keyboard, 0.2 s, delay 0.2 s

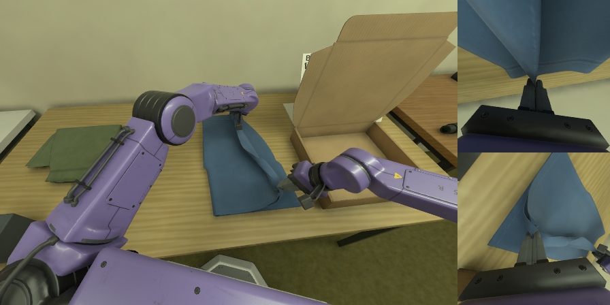R 171 480 242, -42 87 26, -74 -50 45, 4. L 19 499 633, -18 76 63, -96 -28 6, 6. Base. Head 12 52. Camera 546, 0 79 62, 100 0 0

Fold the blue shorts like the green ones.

R> d5 f11 s1 q1 j1 x1 L> d3 f5 x6
